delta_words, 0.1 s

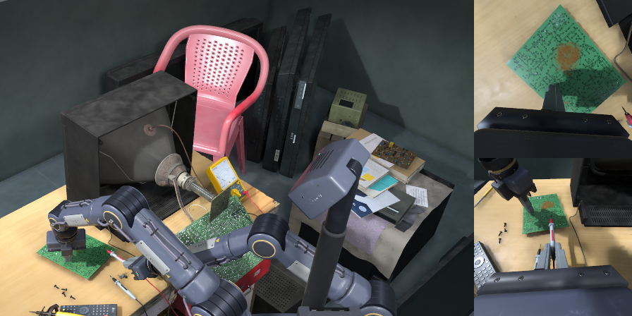R -176 1388 1289, -65 59 48, 57 -3 82, 9. L -370 1429 1330, -5 98 20, 98 0 22, 0. Camera 1457, 7 59 80, 99 -11 0

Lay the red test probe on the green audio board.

R left 40 up 3 away 19 tipnear 1 ccw 4 tipleft 1 close 9 L right 1 down 3 tipaway 0
